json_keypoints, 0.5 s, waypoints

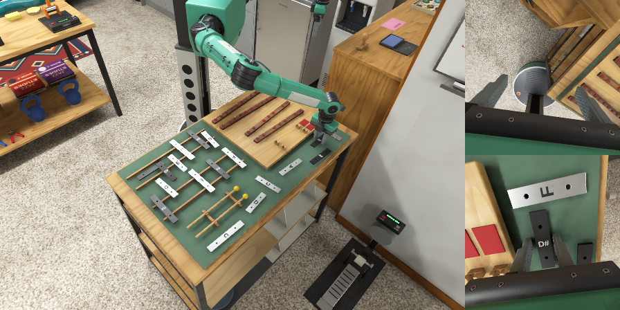R 694 -414 21, 0 0 -100, 89 -46 0, 34. L 550 33 309, 0 0 -100, 0 -100 0, 110. Base. Camera 643 -1478 1054, -22 62 -76, 94 33 0
{"right": {"points": [693.6, -413.2, 141.1, 670.0, -401.4, 21.0, 717.7, -426.1, 21.2]}, "left": {"points": [549.8, 32.8, 429.5, 549.6, -32.0, 309.3, 549.5, 98.0, 309.6]}, "base": [0.0, 0.0, 0.000]}

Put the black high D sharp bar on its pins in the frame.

{"right": {"points": [694.5, -413.4, 154.4, 679.2, -405.8, 34.4, 710.0, -421.8, 34.5]}, "left": {"points": [550.2, 32.9, 429.3, 549.9, -32.0, 309.2, 549.8, 98.0, 309.4]}}
